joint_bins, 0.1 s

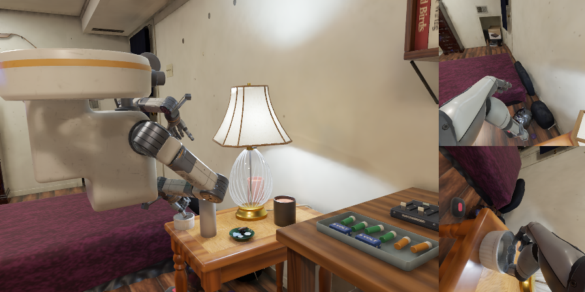R joints 50 0 -111 106 -3 -79 38, 286 144 595, 53 -17 -83, 30 95 0, 10, tips 17 28 107, 18 63 108, 6 44 67, -10 42 60, -21 40 54. L joints 141 67 -119 142 -107 114 -17, 372 300 914, 56 2 -83, 3 -100 -1, 96, tips 15 12 123, 21 -106 124, 4 -106 125, -13 -107 122, -28 -104 102. Torso joints 380. Camera -191 -1001 1086, 49 86 -15, 87 -50 -3

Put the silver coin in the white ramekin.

128 128 128 128 128 128 128 29 129 127 129 128 130 128 128 128 128 128 128 128 128 128 128 128 128 128 128 128 128 128 255 128 128 128 128 128 128 128 128 128 128 128 128 128 128 128 128
